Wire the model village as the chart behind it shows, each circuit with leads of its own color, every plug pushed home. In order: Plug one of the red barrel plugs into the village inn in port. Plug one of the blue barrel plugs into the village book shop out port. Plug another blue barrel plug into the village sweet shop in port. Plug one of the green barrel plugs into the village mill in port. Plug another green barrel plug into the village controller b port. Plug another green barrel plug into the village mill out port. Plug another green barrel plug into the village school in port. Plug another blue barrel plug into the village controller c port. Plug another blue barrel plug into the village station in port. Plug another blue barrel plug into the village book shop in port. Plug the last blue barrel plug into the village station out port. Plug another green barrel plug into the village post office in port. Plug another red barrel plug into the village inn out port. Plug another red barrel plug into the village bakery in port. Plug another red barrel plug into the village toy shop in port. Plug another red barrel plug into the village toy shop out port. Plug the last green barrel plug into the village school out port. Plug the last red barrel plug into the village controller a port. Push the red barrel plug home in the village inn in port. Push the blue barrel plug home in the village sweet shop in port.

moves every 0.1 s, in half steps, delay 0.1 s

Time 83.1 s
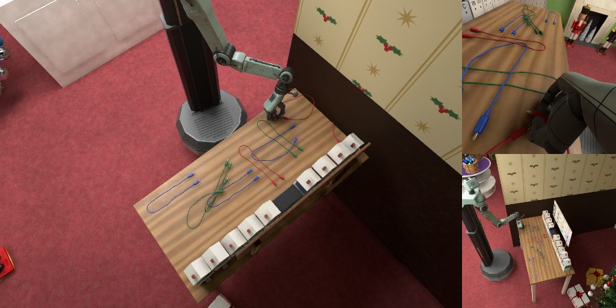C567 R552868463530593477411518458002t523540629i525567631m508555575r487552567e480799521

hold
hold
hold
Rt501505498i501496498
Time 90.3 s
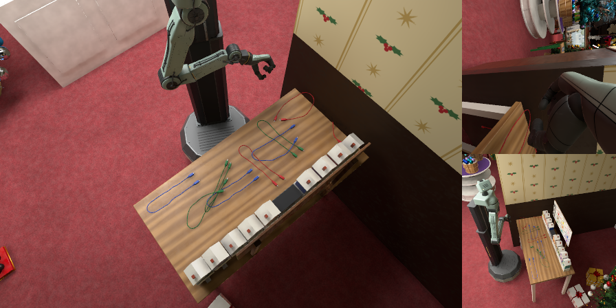C567 R539831504548574454569500573010t522536629i524577631m508553590r487548580e412795483

B551498458
B545498461
B537499469
B528499477
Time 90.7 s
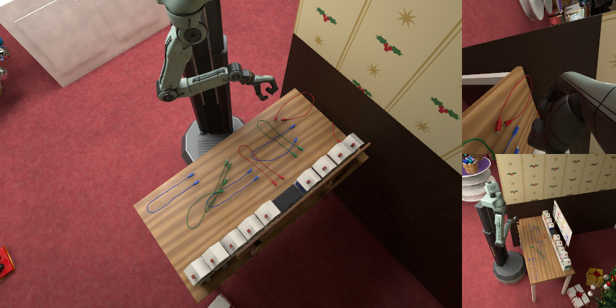C567 R540831471542574448577500563010t522536629i524577631m508553590r487548580e410795466

B518499484
R501500506 B507499494
hold
hold
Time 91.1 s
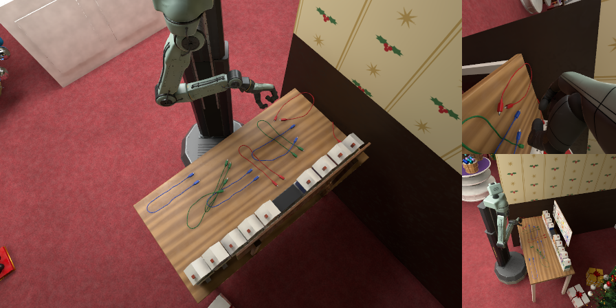C567 R539831461541574447580500561010t522536629i524577631m508553590r487548580e409795459

hold
hold
hold
R500508500e500508500
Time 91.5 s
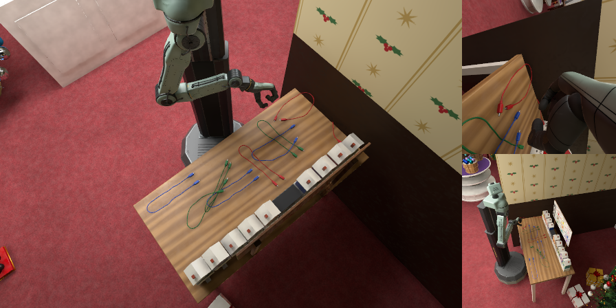C567 R539831462540574447580500561010t522536629i524577631m508553590r487548580e409795459

R500522502e500522500
R500538500e500534500
R500548500e498540500
R500548500e498540500
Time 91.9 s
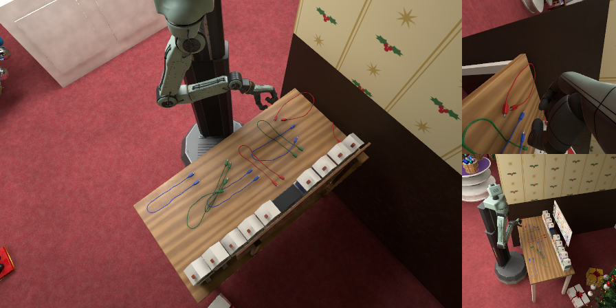C567 R539838462540574447580500560010t522536629i524577631m508553590r487548580e409799459

R500542500e500540500
R500540500e500540500
R500540500e500540500
R500534500e500540500
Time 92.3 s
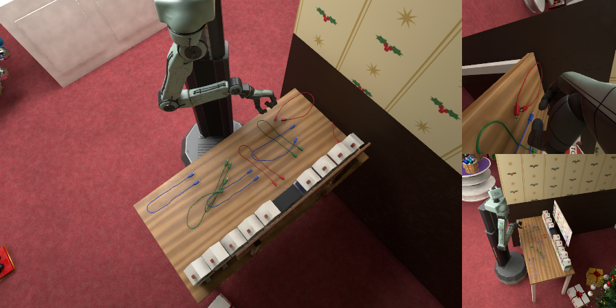C567 R539847462540574447580500560010t522536629i524577631m508553590r487548580e409808459

R500520500e500536500
hold
R500500500
hold
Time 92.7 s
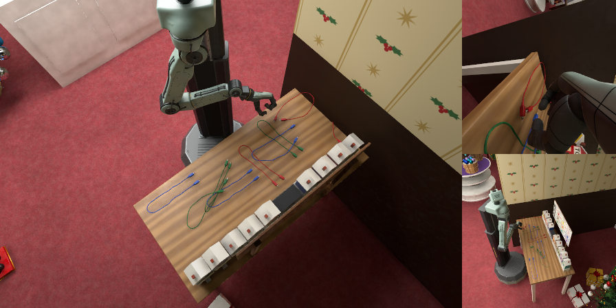C567 R539851462541574447580500561010t522536629i524577631m508553590r487548580e409815459

hold
hold
R511506504
R524510507
R539516509
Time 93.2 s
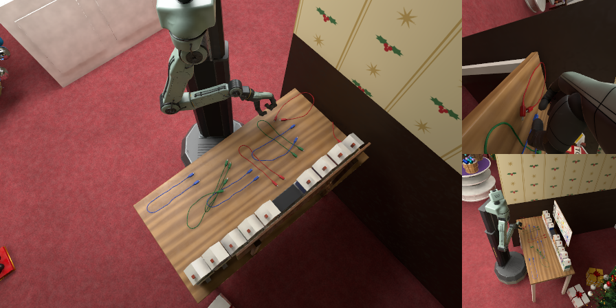C567 R540851462540574447580500560010t522536629i524577631m508553590r487548580e410815459

R548518511
R542516511
R529512510
R514506505
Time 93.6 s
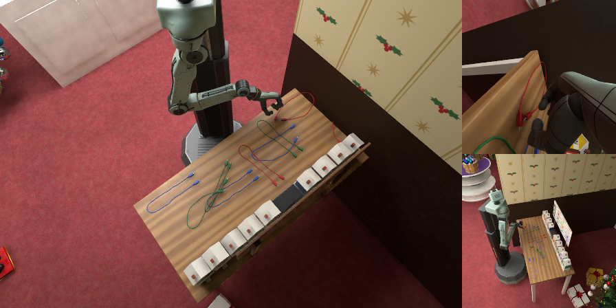C567 R549855464540574446580500560010t522536629i524577631m508553590r487548580e420819460

hold
hold
R501500496505506503500
R504500493510512506500
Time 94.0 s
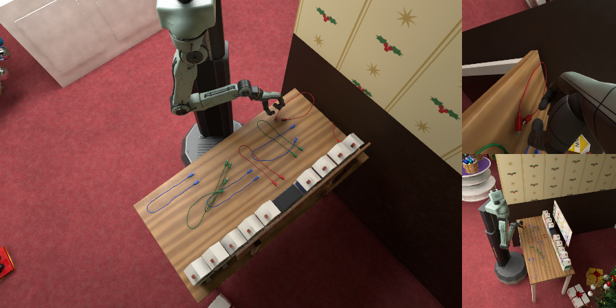C567 R551856465540574447580500560010t522536629i524577631m508553590r487548580e422820460

R511498487514524509500
R514498482521534511500
R517498477528542514500
R518498473532546513500
